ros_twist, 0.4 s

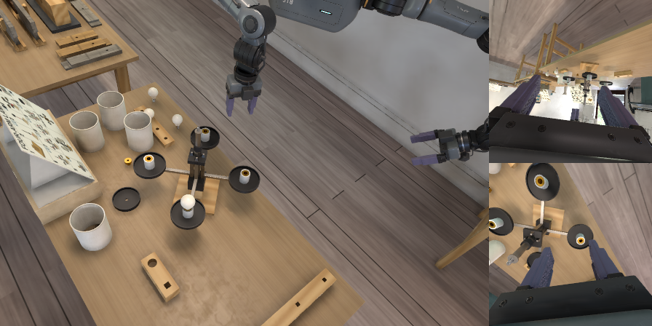R 479 -75 413, 0 -1 -100, -60 80 -1, 59. L 310 499 349, 7 -78 -62, 100 9 0, 94. Base. Camera 1258 137 1145, -62 -13 -77, -35 93 12

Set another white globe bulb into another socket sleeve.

right_twist: {linear: {x: 0.000, y: 0.000, z: 0.000}, angular: {x: 0.00, y: 0.00, z: 0.00}}
right_gripper: {position: 0.059}
left_twist: {linear: {x: 0.000, y: 0.000, z: 0.000}, angular: {x: 0.00, y: 0.00, z: 0.00}}
left_gripper: {position: 0.094}
cmd_vel: {linear: {x: -0.040, y: -0.010}, angular: {z: 0.026}}
